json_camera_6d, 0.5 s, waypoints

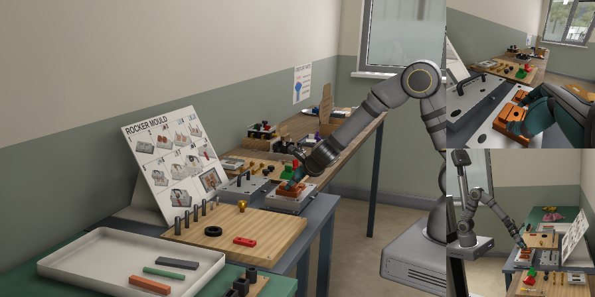R 203 110 1643, -58 69 44, 40 -23 89, 15, tips 13 17 104, 12 59 105, 5 31 58. Base. Camera 557, 2 -97 -25
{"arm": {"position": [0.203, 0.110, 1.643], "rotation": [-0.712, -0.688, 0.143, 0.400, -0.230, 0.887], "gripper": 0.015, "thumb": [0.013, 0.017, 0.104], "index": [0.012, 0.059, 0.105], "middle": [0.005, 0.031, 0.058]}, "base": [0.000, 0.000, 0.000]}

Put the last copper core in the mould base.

{"arm": {"position": [0.203, 0.125, 1.647], "rotation": [-0.708, -0.690, 0.151, 0.408, -0.225, 0.885], "gripper": 0.001, "thumb": [0.017, 0.049, 0.092], "index": [0.018, 0.028, 0.091], "middle": [0.005, 0.031, 0.057]}, "base": [0.000, 0.000, 0.000]}
